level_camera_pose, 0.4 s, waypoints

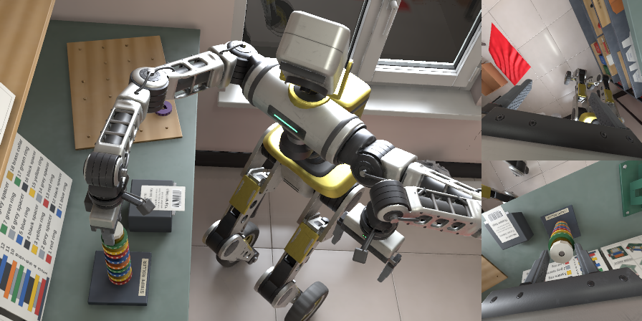R -173 1082 643, 0 100 0, -11 0 -99, 49. L 346 1038 578, 0 100 0, -72 0 69, 110. Base. Camera 1323, 7 78 62, 100 -9 0
R457771411500600500489500401049 L587759394500600500428500569110 B500500500

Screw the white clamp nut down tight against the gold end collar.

R457771411501600500560499420049
